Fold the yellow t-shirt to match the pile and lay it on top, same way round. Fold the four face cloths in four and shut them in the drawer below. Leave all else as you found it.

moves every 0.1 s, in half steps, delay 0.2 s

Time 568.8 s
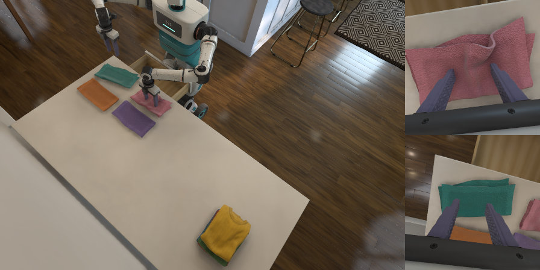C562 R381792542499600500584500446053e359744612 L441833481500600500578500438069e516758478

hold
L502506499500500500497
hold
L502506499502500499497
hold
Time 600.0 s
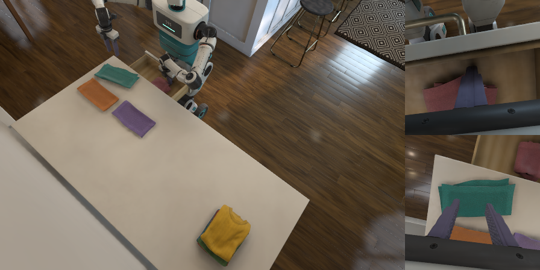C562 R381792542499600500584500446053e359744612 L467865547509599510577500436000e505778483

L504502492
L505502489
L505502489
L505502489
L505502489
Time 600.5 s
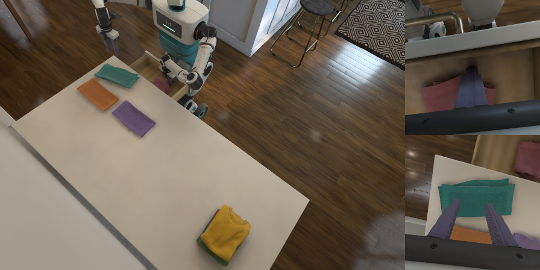C562 R381792542499600500584500446053e359744612 L467865546509599511577500436000e507777482

L505504489
L505504489
L507502488
L507502488
L505502489
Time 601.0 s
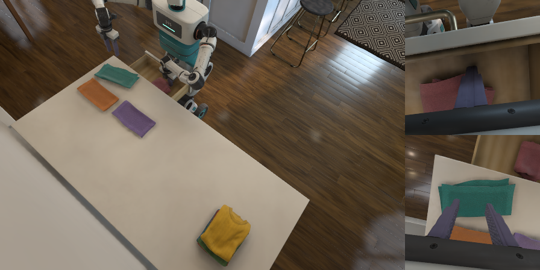C562 R381792542499600500584500446053e359744612 L468865543509599511577500436000e510776481

L506502491
L506502491
L505502489
L505502489
L504502492
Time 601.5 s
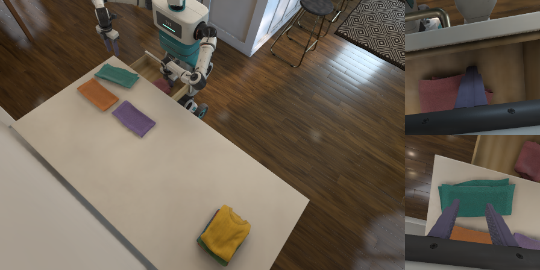C562 R381792542499600500584500446053e359744612 L470865541509599511577500436000e512776481

hold
hold
L502486499
L502472499
L501466497
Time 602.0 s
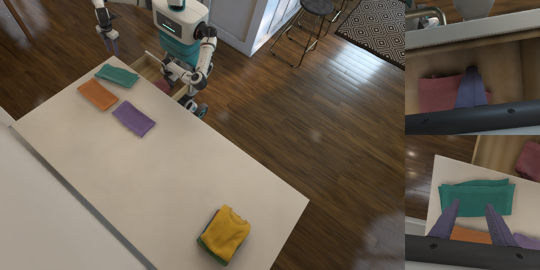C562 R381792542499600500584500446053e359744612 L470862540509599511577500436000e513775480

L497464495500502500530
L493460493498502501500
L489458491497500502500
L485458488495500503500
L484458487495500503500
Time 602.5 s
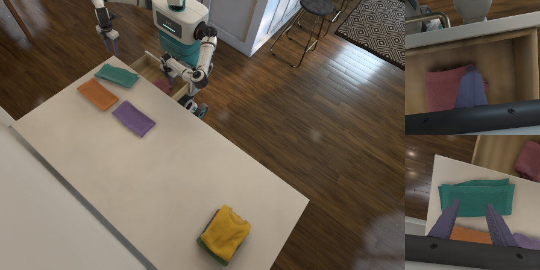C562 R381792542499600500584500446053e359744612 L469853539508599509576500436008e514768479

L481458486495500503500
L481458486495500503530
L480460485495500503500
L480462485496500505500
L480462485
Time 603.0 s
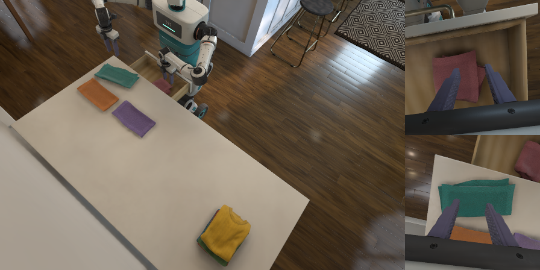C562 R381792542499600500584500446053e359744612 L464841535504600504577500436060e513761479

L479462483495500503500
L477464484495500503500
L478468486495500503500
L489480491
L495494496
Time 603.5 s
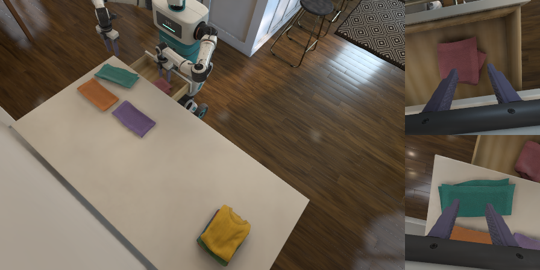C562 R381792542499600500584500446053e359744612 L458831531501600501577500436060e512755479

hold
hold
R490506478498502501532 L498480489500500500525e507482500
R478512457497502502500 L494460477
R474516448495502503500 L493454471498498501500
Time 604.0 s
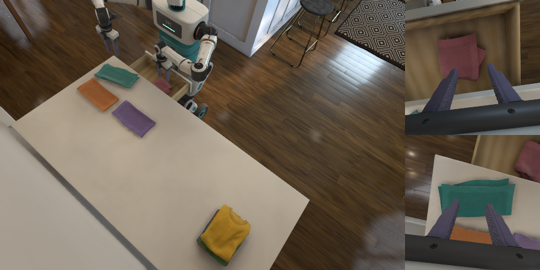C562 R379793539499600499583500445053e360744611 L457827528500600500577500436060e512753479

R475516449493504504500 L491456472
R475514449493504504500 L491456472
R473514450495502503500 L493456471498500501500
R473516450495502503500 L489460466
R475516449493504504500 L486464461498498501500
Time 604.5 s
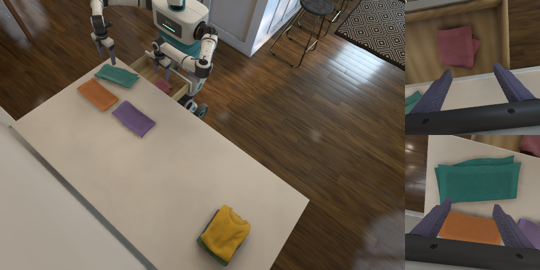C562 R372797525496600495582500443085e362745602 L454815520499600499577500436085e517747479

R475514449493504504500 L482472456498498501500
R475514449493504504500 L478478450497500502500
R475516452493502504500 L476482444497500502500
R477518455495502503500 L474484440497498502500
R478520457495502503500 L472488437e501490502
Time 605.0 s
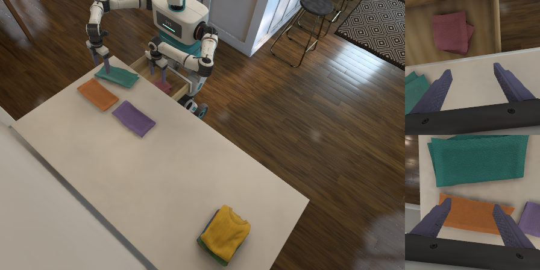C562 R366801513493599490580500440085e366747593 L449808509498600498578500437085e519745479

R479522459495502503500 L472490437497500502500e497492502
R480524463497502502500 L472488437497500502500
R482526464497502502500 L472488437497498502500
R482526464497502502500 L472490437497498502500
R482526466 L472492437495500503500
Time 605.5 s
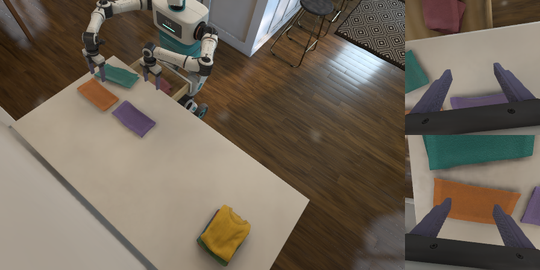C562 R360808502491599488579500439085e371750584 L442805491497600496578500438085e518744479

R482526466497500502500 L470494438
R482528466497502502500 L470498441497500502500
R484528470498502504500 L472502444
R486528473498502504500 L471506447
R487528477 L470510448
